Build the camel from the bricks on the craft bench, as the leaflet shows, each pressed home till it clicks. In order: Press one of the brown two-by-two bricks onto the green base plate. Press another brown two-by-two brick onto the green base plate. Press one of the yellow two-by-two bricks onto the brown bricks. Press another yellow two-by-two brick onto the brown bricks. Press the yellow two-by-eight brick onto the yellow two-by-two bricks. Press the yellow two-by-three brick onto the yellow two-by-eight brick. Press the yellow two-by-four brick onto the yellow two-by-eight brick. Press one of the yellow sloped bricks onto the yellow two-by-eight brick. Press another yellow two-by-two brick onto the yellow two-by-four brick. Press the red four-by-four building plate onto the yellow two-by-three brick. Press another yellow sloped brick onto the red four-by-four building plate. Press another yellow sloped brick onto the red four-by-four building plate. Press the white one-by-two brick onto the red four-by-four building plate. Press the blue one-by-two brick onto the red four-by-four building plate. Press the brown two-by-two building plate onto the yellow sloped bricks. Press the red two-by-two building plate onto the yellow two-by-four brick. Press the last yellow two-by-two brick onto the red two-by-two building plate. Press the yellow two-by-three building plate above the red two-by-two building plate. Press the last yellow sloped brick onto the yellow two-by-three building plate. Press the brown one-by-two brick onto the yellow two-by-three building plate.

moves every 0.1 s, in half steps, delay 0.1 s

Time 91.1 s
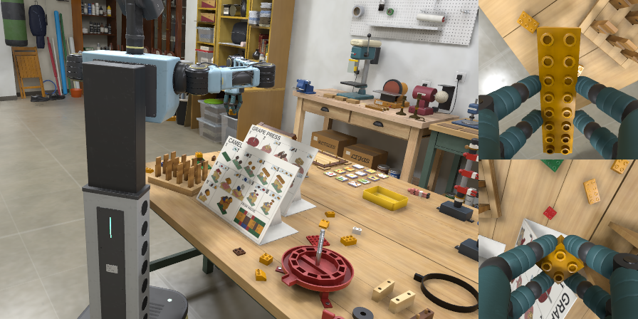C519 R498601721500600500548500588004t519492631i519512630m481512630r481489630e527548648 L415613719500600500511500401025t518521630i519479631m481479631r481521631e340562707

Ri503484492m503478489r503520489
Ri503484492m503478489r503520489
Ri503484492m503478489r503520489
Ri503483492m503478489r503520489
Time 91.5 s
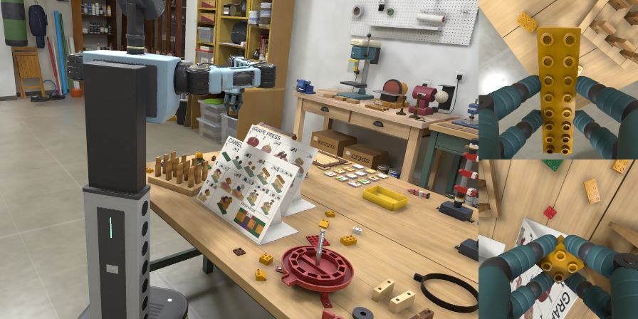C519 R499601720500600500548500588004t519492631i519512630m481512630r481489630e527548648 L416613718500600500511500401025t518521630i519479631m481479631r481521631e340562707

Ri503483492m503478489r503520490
Ri503483492m503478489r503520490
Ri503483492m503478489r503520490
Ri503483493m503478490r503520490 Lt501482493m499532483
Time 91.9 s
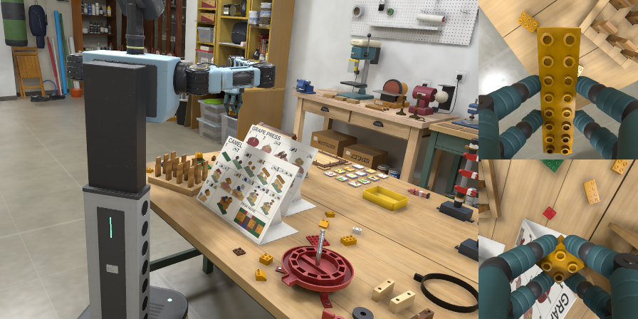C519 R499601720500600500548500588004t519492631i519512630m481512630r481489630e527548649 L416613718500600500511500401025t518521630i519479631m481479631r481521631e340562707

Ri503483493m503479490r503520490
Ri503483492m503479489r503520489
Ri503483492m503478489r503520490 Lt500481493i499533483m499533483r499469485
Ri503483492m503478489r503520490
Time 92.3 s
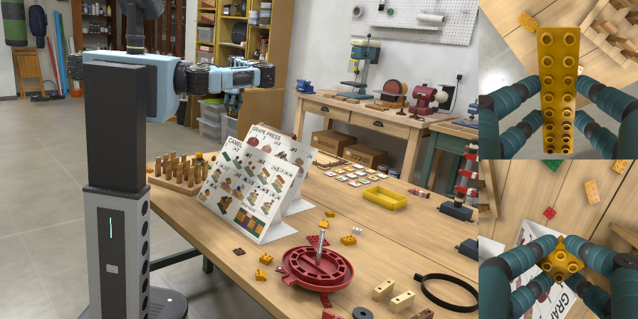C519 R499601720500600500548500588004t519492631i519512630m481512630r481490629e527548649 L416613718500600500511500401025t519521630i519479631m481480631r481521631e340562707

R498494499i503483492m503478489r503519490
R494488499i503483492m503478489r503519490
R484488504i503483492m503478489r503519490
R464500515i503483492m503478489r503520490
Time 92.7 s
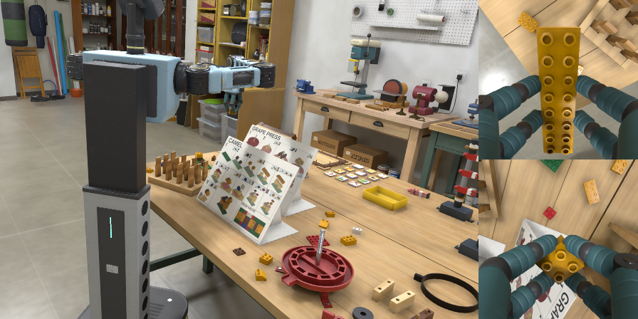C519 R498600720500600500548500588004t519492631i519513630m481512630r481490630e527548649 L416613718500600500511500401025t519521630i519479631m481480631r481521631e340562707

R446526525500498500500i503482492m503478489r503519490
R430568533500496500500i503482492m503478489r503519490
R422604537500494500500i503482492m503478489r503519490
R420628536500494500500i503482492m503478489r503519490e455546560
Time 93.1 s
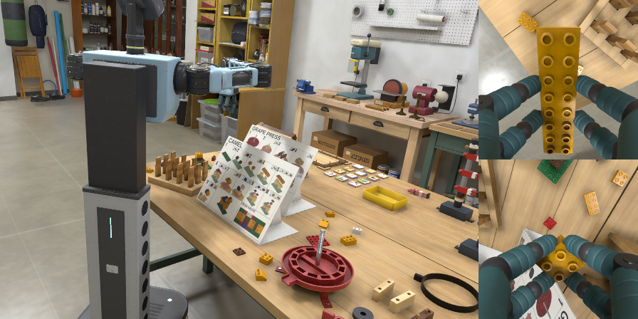C519 R490606724500600499547501588004t519492631i519513631m481512630r481490630e524549654 L416613718500600500511500401025t519521630i519479631m481480631r481521631e340562707

R424642535502492500500i503482492m503479489r503519490e449550562
R427646532502490500500i503482491m503479489r503519490
R427650532502490500500i503482492m503479489r503519491
R428648534502490500500i503482491m503479489r503519490
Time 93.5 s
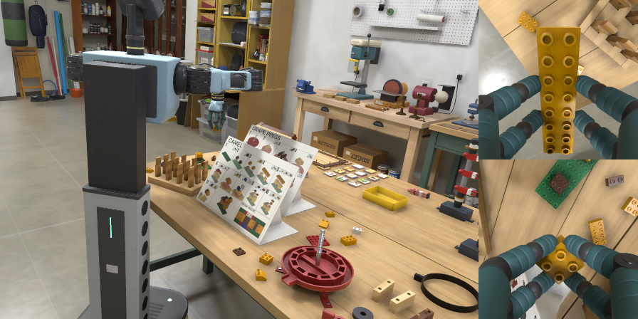C519 R479628731500600499543501590004t519492631i519513631m481512630r481490630e516557664 L416613718500600500511500401025t519521630i519479631m481480631r481521631e340563707

R431648531502490501500i503482491m503479489r503519490
R442642524i503482491m503479489r503519490e419572540
R457628517i503482491m503479489r503519490e426566528
R473604508504496499500i503482491m503479489r503519490e441552518
